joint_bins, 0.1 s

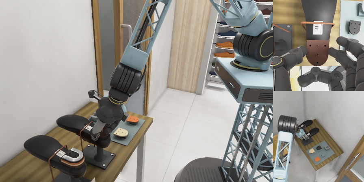R joints -25 45 12 107 115 -33 20, 696 306 155, 37 -19 -91, -36 -93 5, 49, tips 0 -40 176, 30 51 178, 0 33 179, -30 -25 119. Torso joints 607. Camera 514 920 648, 7 -89 -45, -100 -9 3

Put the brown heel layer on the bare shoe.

128 128 128 128 128 128 128 60 128 120 129 128 128 128 128 139 131 128 128 128 128
